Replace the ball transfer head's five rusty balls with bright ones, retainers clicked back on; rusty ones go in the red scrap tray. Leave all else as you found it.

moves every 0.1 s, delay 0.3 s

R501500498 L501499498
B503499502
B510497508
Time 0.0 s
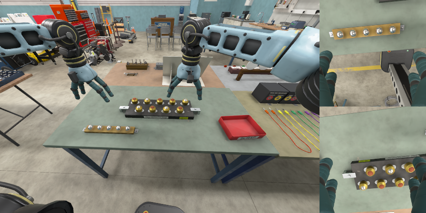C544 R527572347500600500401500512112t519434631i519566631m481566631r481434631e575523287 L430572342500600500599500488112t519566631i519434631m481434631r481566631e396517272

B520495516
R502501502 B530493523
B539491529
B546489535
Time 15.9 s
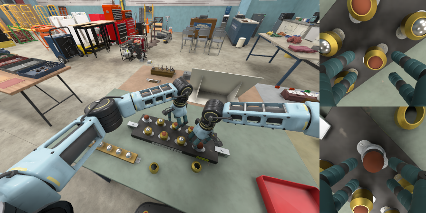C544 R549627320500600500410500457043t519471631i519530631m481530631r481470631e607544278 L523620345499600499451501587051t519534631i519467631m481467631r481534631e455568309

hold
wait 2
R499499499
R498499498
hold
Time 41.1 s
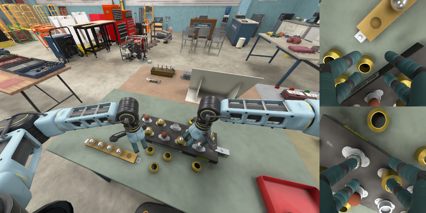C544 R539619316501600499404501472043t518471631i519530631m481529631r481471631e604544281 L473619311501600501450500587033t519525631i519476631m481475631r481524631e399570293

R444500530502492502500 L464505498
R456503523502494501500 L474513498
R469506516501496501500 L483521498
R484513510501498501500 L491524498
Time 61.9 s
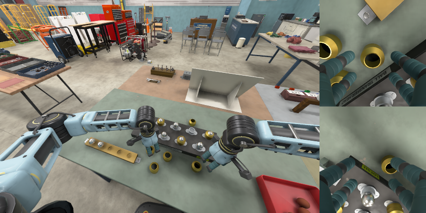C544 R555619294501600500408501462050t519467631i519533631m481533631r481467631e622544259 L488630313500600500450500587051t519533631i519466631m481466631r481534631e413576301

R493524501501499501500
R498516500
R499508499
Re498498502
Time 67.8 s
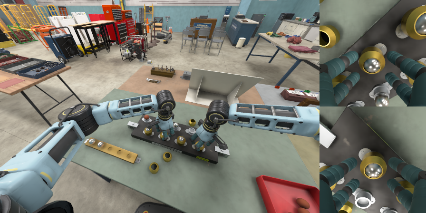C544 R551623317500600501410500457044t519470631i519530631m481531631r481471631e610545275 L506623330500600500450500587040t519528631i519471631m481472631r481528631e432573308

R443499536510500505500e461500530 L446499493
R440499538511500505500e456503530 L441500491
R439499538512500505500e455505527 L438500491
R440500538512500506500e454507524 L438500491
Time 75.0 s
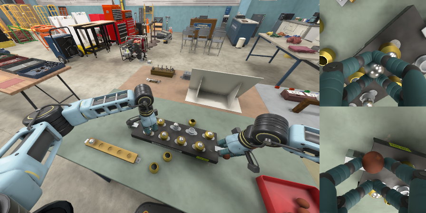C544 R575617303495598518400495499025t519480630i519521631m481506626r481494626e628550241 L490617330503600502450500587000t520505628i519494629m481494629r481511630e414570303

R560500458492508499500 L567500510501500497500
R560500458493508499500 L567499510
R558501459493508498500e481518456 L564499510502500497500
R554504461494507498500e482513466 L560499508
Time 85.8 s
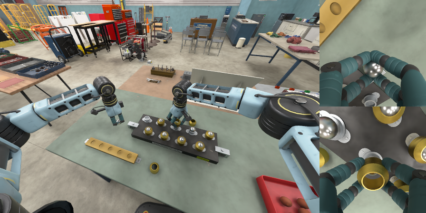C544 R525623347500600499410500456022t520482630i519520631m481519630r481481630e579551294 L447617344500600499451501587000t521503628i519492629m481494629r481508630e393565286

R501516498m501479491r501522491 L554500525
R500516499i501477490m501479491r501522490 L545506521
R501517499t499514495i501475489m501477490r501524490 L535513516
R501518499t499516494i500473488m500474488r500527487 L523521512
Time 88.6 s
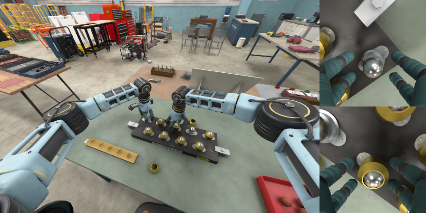C544 R524629347500600500410500456050t519467631i519533631m481533630r481467631e578555295 L479627360500600500450500587052t518534631i519466631m481465631r481535631e425572306

R528483511 L506488468
R542492517 L510495453
R553497522 L513499441
R556502523 L514500433
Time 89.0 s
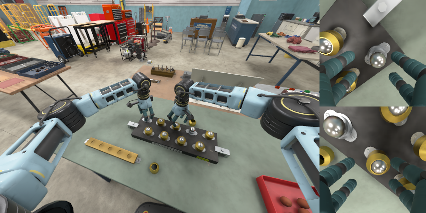C544 R528620348500600500410500456050t519467631i519533631m481533630r481466631e580551294 L480620357500600500450500587051t518534631i519467631m481466631r481534631e423569306

R552508521 L515500429e488503494
R540517516 L514500427
R528526511 L514500427
R515527506 L514500427
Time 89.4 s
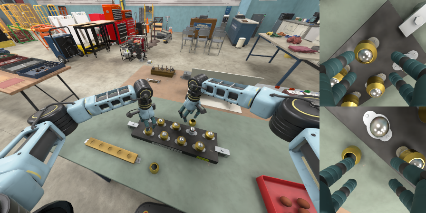C544 R544619356500600500410499456050t519467631i519533631m481533630r481466631e585551292 L484619338500600501450499587051t518534631i519467631m481466631r481534631e417571304

R506524502 L514501428
R501515500 L513504433
L512509440
L509518454
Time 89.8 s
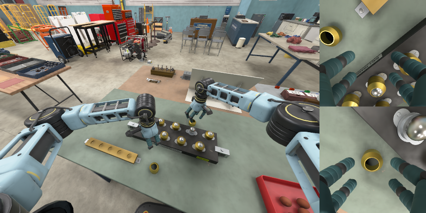C544 R553628361500600500410499456050t519467631i519533631m481533630r481466631e586556292 L490619314500600501450499587051t518534631i519467631m481466631r481534631e414572302

L506526468
L503527482
L502523491
L501515496
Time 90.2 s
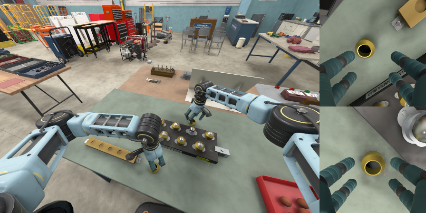C544 R553630361500600500410500456050t519467631i519533631m481533630r481466631e585558293 L494623296500600501450499587051t518534631i519467631m481466631r481534631e418576303

hold
L500502499
hold
hold
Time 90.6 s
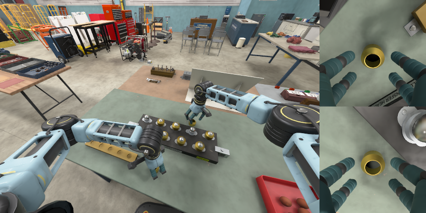C544 R553630361500600500410500456050t519467631i519533631m481533630r481466631e585558293 L495630293500600500450500587051t518534631i519467631m481466631r481534631e419580302

hold
hold
hold
R499499498
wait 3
R500509499t500505500i500495500m500496500r500505500 L500509500t500495500i500505500m500505500r500495500
R500518500 L500518500
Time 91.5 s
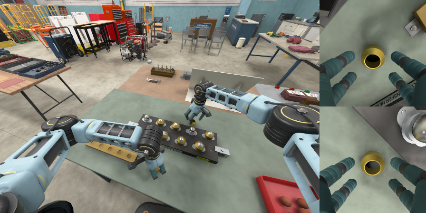C544 R553630361500600500410500456050t519467631i519533631m481533630r481466631e585558293 L494631293500600500450500587051t518534631i519467631m481466631r481534631e419580302

R500524500t500505500i500495500m500496500 L500523500t500495500i500505500m500505500r500495500
R501522500t500505500i500495500m500496500r500505500 L500522500t500495500i500505500m500505500r500495500
R500517499t500505500i500495500m500496500 L500516499t500495500i500505500m500505500r500495500
R500510498t500505500i500495500m500496500r500504500 L500511499t500495500i500505500m500505500r500495500
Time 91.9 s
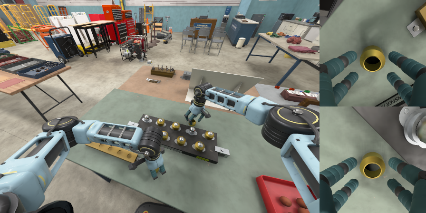C544 R553634361500600500410500456043t519471631i519530631m481530631r481470631e584559293 L495634293500600500451500587043t518530631i519470631m481470631r481530631e419581301

R500505498t500505500i500495500m500496500r500504500 Lt500494500i500505500m500505500r500495500
Rt500505500i500495500m500496500r500504500 L500502499t500495500i500505500m500505500r500495500
Rt500505500i500495500m500496500r500504500 Li500505500m500505500r500495500
Rt499500500i500500501m500496500r500504500 Lt501500500i500499500m500500499r500495500
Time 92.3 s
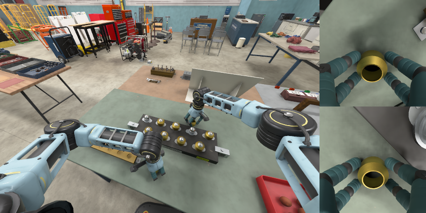C544 R553640361500600500410500456031t519477631i519524631m481526631r481474631e583563293 L495640293500600500450500587032t518524631i519476631m481475631r481525631e419584300

Rt500499500i500501500m500501500r500504500 Lt500495498i500506498m500506498r500495498
R500498499t500505499i500492498m500494499r500506499 L500499499t500486495i500519493m500520493r500483493
R500491499t500514495i500479492m500482494r500517494 L500492499t500482493i500526489m500527489r500477490
R500482498t500517493i500474489m500475490r500523490 L500482499t500484494i500525490m500525490
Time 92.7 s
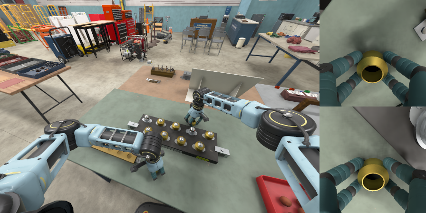C544 R553640361500600500410500456027t519479631i519523632m481524631r481478631e583563293 L495640293500600500450500587029t519522632i519477631m481477631r481521631e419584300

R499468495t500515494i500477490m500477491r500524490 L499468502
R497457490t499513495m500477491e512474496 L498458506i500523491e500491504
R493452480 L496453517t499484494i500524490m500525490r500477490e497476508
R490454468t499514495i500475489m500474489r500527488 L494454529t499482493i500527488m500528487r500473488
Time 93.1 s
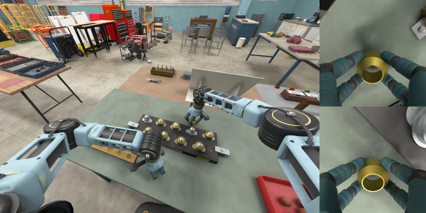C544 R553637361500600500410500456020t519483630i519519630m481522630r481479631e583562293 L495636293500600500451500587023t519519630i519480630m481479631r481519630e419583300

R486465457t499516494i500472487m500471487r500530486 L490464546t499480492i500530485m500531485r500471486
R485480451t499518492i500469484m500468484r500532483 L488476557t499479491i500532484m500532484r500469484
R486498457 L486488565t499480491
R490513468i500470485r500531484 L485495569
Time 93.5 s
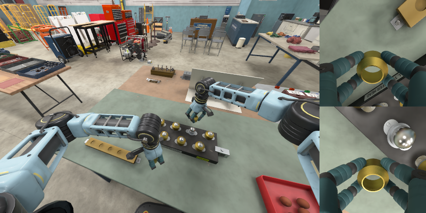C544 R551622354500600501410501456019t519484630i519519630m481522630r481479631e590552291 L493622300500600500451500587022t519518630i519480630m481480631r481519630e418577302

R494523481m500469485 L485499570
R497527491 L485500571
R499525496 L485500571
R499520498 L485500570
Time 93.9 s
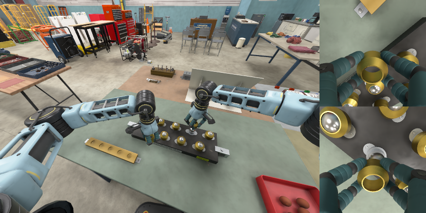C544 R547621341500600501410501456018t519484629i519518630m481521630r481480630e598548286 L488617322500600499451501587022t519518630i519480630m481480631r481519630e415571303

R500517498 L486501564
R500517500 L487504556
R500516500 L490511543
R500517500 L493519531
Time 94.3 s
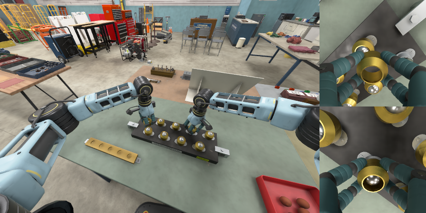C544 R547629340500600500410500456017t519485629i519518630m481522630r481480630e598551287 L483617346500600499451501587022t519518630i519480630m481480631r481519630e418569305

R500517500 L496527519
R500515501 L499530510
R500506501 L501528504
R500498501 L500523502
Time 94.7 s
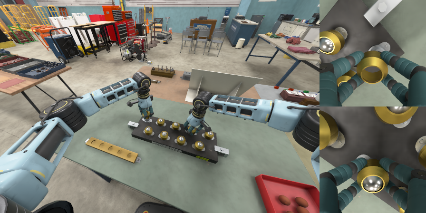C543 R547632341500600501410500456017t519485629i519517630m481521630r481479630e597553288 L480621361501600499451501587022t519518630i519480630m481480631r481519630e424569309

R500497501 L500519502
R500497501 L500517500
L500515499
L499517499
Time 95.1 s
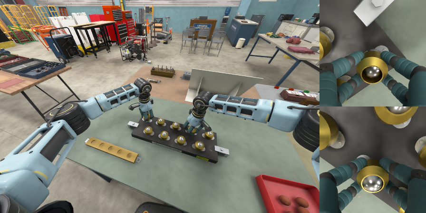C543 R547631340500600500410500456017t520485629i519518630m481521630r481479630e597553288 L479629362500600500450500587022t519518630i519480630m481480631r481519630e426572308

L499518499
L499515499
L499507499
L499499500
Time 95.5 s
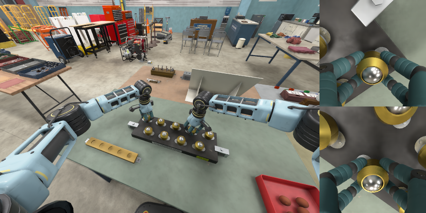C543 R547631340500600500410500456017t520485629i519517630m481521630r481479630e597553288 L479631362501600501450500587021t519518630i519480630m481480630r481518630e426573308

L499497500
hold
hold
hold
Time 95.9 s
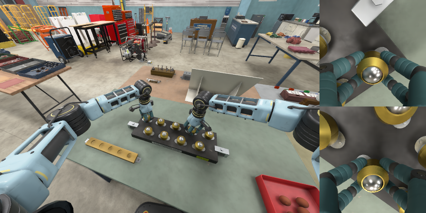C543 R547631340500600500410500456017t520485629i519518630m481521630r481479630e597553288 L479631362500600500450500587021t520518630i519480630m481480630r481519630e426573307

R500499501t499509497i500484494m500484495r500517495 L500499499t499490497i500517494m500517494r500484494
Rt500501500i500501500m500501500r500501500 Lt500500499i500500499m500500499r500499500
Rt500498500i500502500m500502500r500498500 L500500499t500502500i500498500m500498500r500502500
Rt500496500i500503500m500504500r500496500 Lt500503500i500496500m500496500r500504500
Rt499487500i500510500m500510500r500489500 Lt499510500i500490500m500490500r500511500
R499498500t499483501i500513500m500513501r500487501 L499498499t499514500i500487500m500487500r500514500
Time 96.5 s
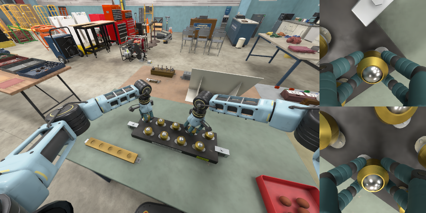C544 R547631340500600500410500456021t520483630i519520631m481523630r481478630e598553287 L479631361500600500450500587025t520520630i519479630m481478631r481520630e425573307

R499491499t499485501i500512500m500508501r500492501 L499491499t499512500i500491500m500491500r500510500
R500482498t499494501i500506500m500502500r500497500 L499481499t500505501
R500468498t499500500i500501500m500499500 L500468498m500499500r500501500
R500458499t500502500 L500457498t500499501i500500501
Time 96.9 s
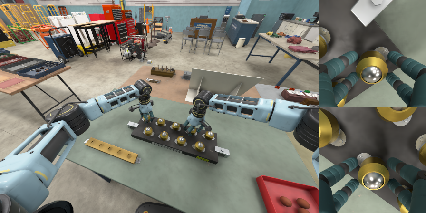C544 R547631340500600500410500456045t519469630i519531631m481533631r481468631e597553286 L479631361500600500450500587046t519531630i519469630m481468631r481531631e425573306

R500451499 L500451499
R500451499e500478496 L500451499
R500460499 L500460499r500500501
R500471499 L500471498
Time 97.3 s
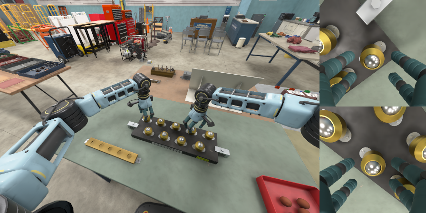C544 R547620340500600500410500456051t518466631i519534631m481533631r481467631e598549286 L479620361500600500451500587051t519534631i519466631m481466631r481533630e424569307

R500484499 L500484499
hold
hold
hold
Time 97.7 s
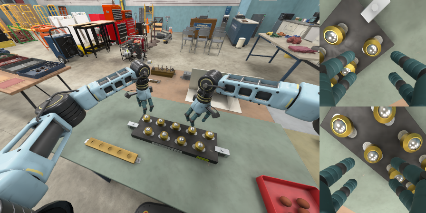C544 R547607340500600500410500456051t519467631i519534631m481533631r481467631e599542284 L479607361500600500450500587051t519533631i519467631m481466631r481534631e425563308

hold
hold
hold
hold
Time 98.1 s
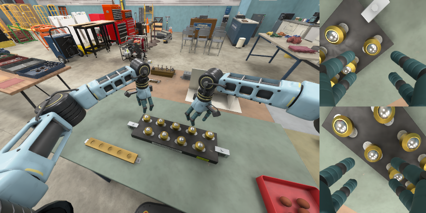C544 R547606340500600500410500456051t519467631i519534631m481533631r481467631e599542284 L479606361500600500450500587051t519533631i519467631m481466631r481533631e425563308

hold
hold
hold
hold
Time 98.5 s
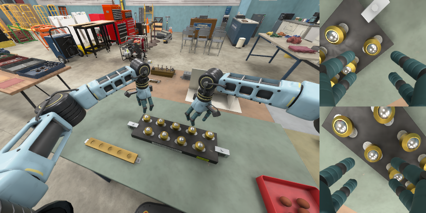C544 R547606340500600500410500456051t519467631i519534631m481533631r481467631e599542284 L479606361500600500450500587051t519533631i519467631m481466631r481533631e425563308

hold
hold
hold
hold
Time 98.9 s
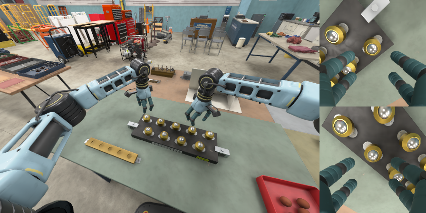C544 R547606340500600500410500456051t519467631i519534631m481533631r481467631e599542284 L479606361500600500450500587051t519533631i519467631m481466631r481533631e425563308

done
